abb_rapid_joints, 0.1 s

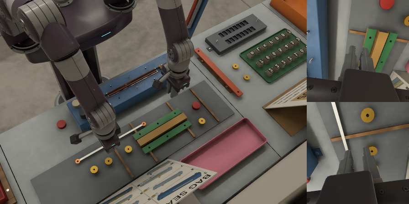R joints -7 38 23 81 0 37 -82, 505 -131 68, 0 0 -100, 100 0 0, 22. L joints -5 26 24 92 0 38 94, 470 156 118, 0 0 -100, 100 0 0, 12. Torso joints 680. Base. Camera 868 -244 973, -40 32 -86, 56 83 5
T_ROB_R: MoveAbsJ [-7.4,38.4,23.4,80.9,0.0,37.2,-82.4], vmax, fine, tool0;
T_ROB_R: g_MoveTo 21.6;
T_ROB_L: MoveAbsJ [-4.5,26.2,24.1,91.8,0.3,37.7,94.3], vmax, fine, tool0;
T_ROB_L: g_MoveTo 11.6;
Set_torso [680.4];
Set_base [0.0,0.0,0.0];

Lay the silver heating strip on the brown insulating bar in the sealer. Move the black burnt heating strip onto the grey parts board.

T_ROB_R: MoveAbsJ [-4.3,35.6,24.9,84.3,-0.3,35.1,-85.3], vmax, fine, tool0;
T_ROB_L: MoveAbsJ [-9.4,17.5,27.4,101.9,0.8,33.6,98.8], vmax, fine, tool0;
Set_base [-0.2,0.2,0.0];
